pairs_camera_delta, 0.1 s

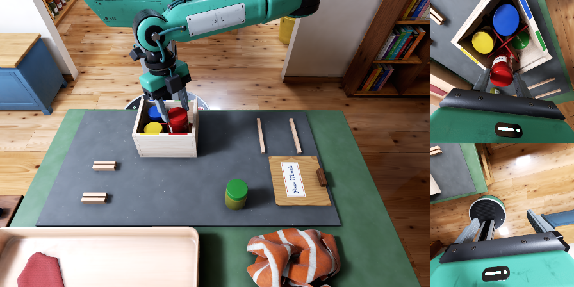R -604 -360 602, -1 61 79, -100 -3 0, 110. L -105 -84 661, 13 73 67, 75 -52 41, 53. Camera 624, 1 -61 -79

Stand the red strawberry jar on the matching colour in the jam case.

R: position x=+0 y=+0 z=+0 rotation rx=-0.1 ry=+0.0 rz=+0.0 | L: position x=+0 y=+19 z=+25 rotation rx=-0.1 ry=+0.1 rz=+0.0 grip=-10
